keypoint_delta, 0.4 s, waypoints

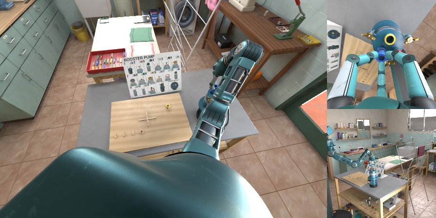R 274 482 456, 0 100 0, 13 0 -99, 20, tips 0 -18 152, 16 9 152, -16 9 152. Base. Head 34 57. Camera 795, 0 84 54, 100 0 0

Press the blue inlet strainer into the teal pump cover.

R500504500502499485499499515t500520490i481485487m519483486 B500500500
